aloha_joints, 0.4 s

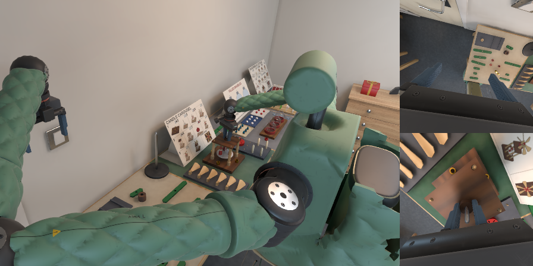R joints 46 88 -65 113 -99 72 138, 567 -608 168, 0 0 -100, 93 -37 0, 27. L joints 109 58 -91 102 103 -103 46, 741 363 574, 0 0 -100, 0 -100 0, 110. Torso joints 769. Base. Camera -8 764 1051, 42 -75 -50, -85 -52 6
[1.911, 1.019, -1.580, 1.788, 1.805, -1.802, 0.795, 1.00, 0.800, 1.542, -1.140, 1.975, -1.730, 1.260, 2.406, 0.25, 0.769, 0.000, 0.000, 0.000]

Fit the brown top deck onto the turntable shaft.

[1.911, 1.019, -1.580, 1.787, 1.805, -1.803, 0.795, 1.00, 0.797, 1.544, -1.142, 1.975, -1.735, 1.248, 2.406, 0.40, 0.769, 0.000, 0.000, 0.000]
